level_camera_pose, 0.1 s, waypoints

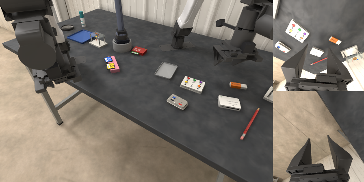R -220 314 377, 2 100 4, 90 -3 43, 55. L 326 332 509, 2 100 -5, 100 -2 0, 64. Camera 442, 0 68 73, 100 0 0
R445579344502600504590497543055 L581583377502600495600498500064

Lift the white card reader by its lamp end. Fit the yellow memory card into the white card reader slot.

R449579348505600502585495552055 L582583376504600495599495487064
